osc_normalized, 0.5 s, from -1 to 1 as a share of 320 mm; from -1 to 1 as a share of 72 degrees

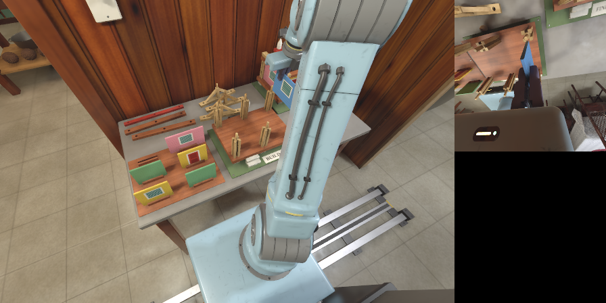R 463 -260 216, 17 1 -98, 0 -100 -1, 4. Base. Camera 6 154 611, 53 -24 -81, -42 -91 0

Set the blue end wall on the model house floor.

[0.003, 0.002, -0.017, -0.006, 0.002, 0.000, 1.00, 0.000, 0.000, 0.000]
